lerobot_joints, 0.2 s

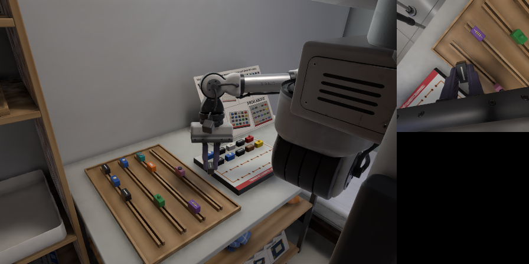R joints 81 96 -88 136 -73 87 -92, 531 -47 123, -16 12 -98, 55 83 1, 17. Torso joints 599. Base. Camera 96 345 522, 70 -56 -45, -61 -79 2
{"j1.pos": 80.9, "j2.pos": 95.7, "j3.pos": -88.3, "j4.pos": 135.7, "j5.pos": -73.0, "j6.pos": 86.9, "j7.pos": -92.2, "grip.pos": 15, "t1.pos": 599.2, "forward.pos": 0.0, "left.pos": 0.0, "turn_left.pos": 0.0}

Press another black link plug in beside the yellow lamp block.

{"j1.pos": 88.1, "j2.pos": 95.7, "j3.pos": -88.3, "j4.pos": 132.2, "j5.pos": -73.1, "j6.pos": 87.6, "j7.pos": -93.6, "grip.pos": 0, "t1.pos": 599.2, "forward.pos": -0.2, "left.pos": -0.2, "turn_left.pos": 0.0}
